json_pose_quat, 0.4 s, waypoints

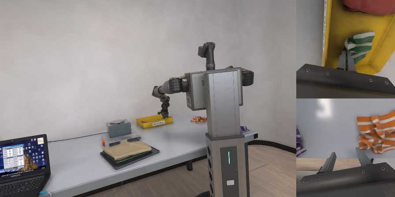R 572 -153 117, 0 0 -100, 82 57 0, 62. L 728 342 41, 41 16 -90, 84 32 43, 3. Base. Camera -1228 448 545, 99 2 -12, 1 -99 -11
{"right": {"position": [0.572, -0.153, 0.117], "rotation": [0.001, 0.463, 0.887, 0.000], "gripper": 0.062}, "left": {"position": [0.728, 0.342, 0.041], "rotation": [0.126, 0.554, 0.802, 0.184], "gripper": 0.003}, "base": [0.000, 0.000, 0.000]}

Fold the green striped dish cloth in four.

{"right": {"position": [0.571, -0.153, 0.117]}, "left": {"position": [0.726, 0.341, 0.032], "rotation": [0.112, 0.557, 0.806, 0.167], "gripper": 0.000}}
